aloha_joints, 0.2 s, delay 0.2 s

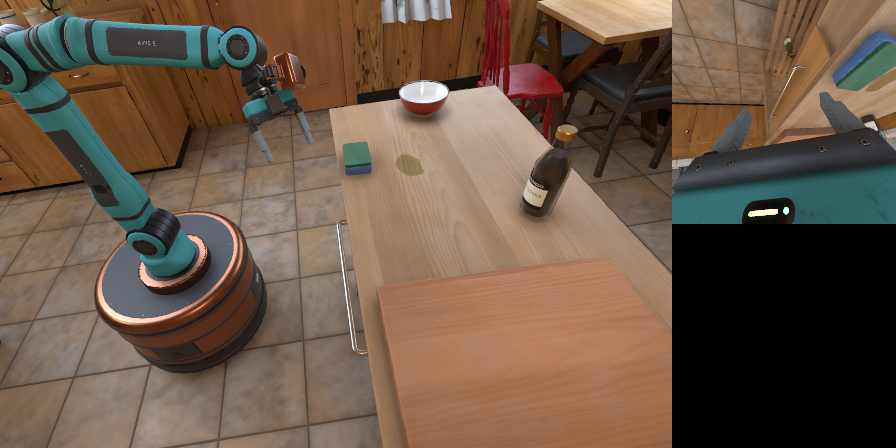R joints -33 -9 106 -29 63 60, 597 238 1026, 54 -16 -83, 30 95 1, 95. Camera 1148 -213 1480, -49 50 -72, 78 62 -10
[-0.583, -0.165, 1.857, -0.505, 1.096, 1.043, 0.86]

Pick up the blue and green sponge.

[-0.627, -0.010, 1.637, -0.432, 1.372, 1.303, 0.86]
